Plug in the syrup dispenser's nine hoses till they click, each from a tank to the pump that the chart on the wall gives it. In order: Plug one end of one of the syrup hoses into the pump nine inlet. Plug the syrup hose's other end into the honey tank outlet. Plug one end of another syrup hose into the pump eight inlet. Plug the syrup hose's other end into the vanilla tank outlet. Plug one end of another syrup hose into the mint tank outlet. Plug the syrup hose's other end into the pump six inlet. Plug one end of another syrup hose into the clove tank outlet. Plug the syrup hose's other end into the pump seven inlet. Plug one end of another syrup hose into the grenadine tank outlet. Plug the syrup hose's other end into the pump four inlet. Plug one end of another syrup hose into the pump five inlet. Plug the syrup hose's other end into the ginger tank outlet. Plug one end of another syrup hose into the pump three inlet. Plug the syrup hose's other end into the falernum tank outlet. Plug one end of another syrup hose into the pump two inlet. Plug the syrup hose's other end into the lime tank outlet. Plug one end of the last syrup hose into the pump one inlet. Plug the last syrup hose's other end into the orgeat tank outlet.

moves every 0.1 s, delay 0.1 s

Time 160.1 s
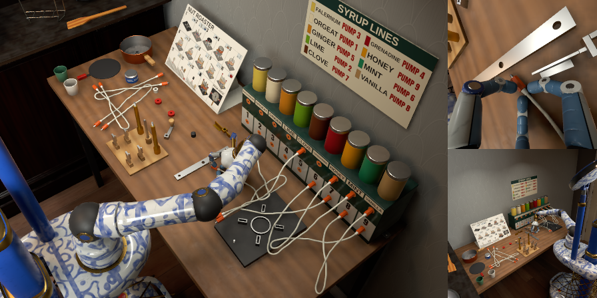C549 R495827511448582524574557465019t500482632i515508632m485509632e488761426

Ri496498501m504498501
Rt500500501
Ri495498500m505498500
Rt500499501i495498500m505498500
Ri495498500m505498500
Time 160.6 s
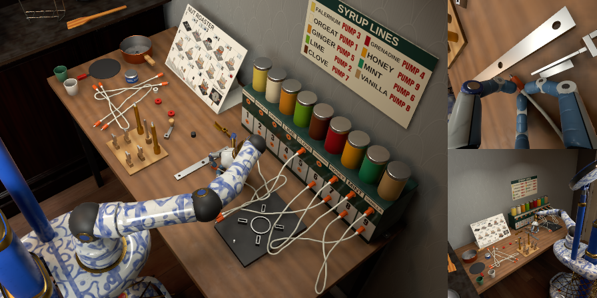C549 R495827511448582525574557465014t500481632i512506633m488506633e488761426

Rt500502500i497499498m503499498
Rt500505499i494498496m506498496
Ri493498495
R499500500
R499496500
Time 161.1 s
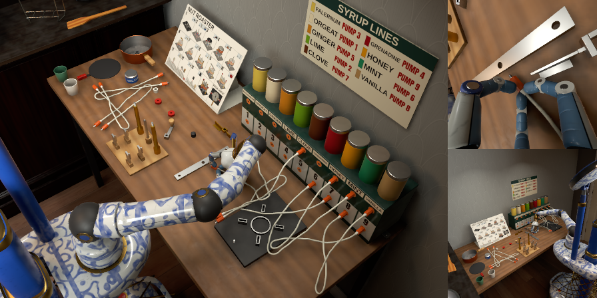C549 R495827511449582525574557465012t500481632i511505634m490505633e488761426

R499493500
R499490499t500503499
R500490500
R500491500m506498497
R500494500t500500501i495498498m505499498
